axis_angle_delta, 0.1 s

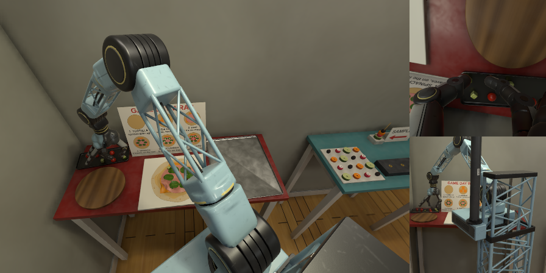R 777 145 79, 0 -1 -100, 38 93 -1, 25, tips 0 -25 175, 30 125 157, 0 23 178, -30 125 157. Base. Camera 5 154 840, 56 -43 -71, -60 -80 0

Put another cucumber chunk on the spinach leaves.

position: 3.7 3.5 -0.3; rotation: -0.09 -0.01 -1.00 7.3; gripper: 2.5; thumb: 0.0 0.1 0.0; index: 0.0 0.1 0.0; middle: 0.0 0.0 0.0; ring: 0.0 -0.1 0.0
base: 0.0 0.0 0.0
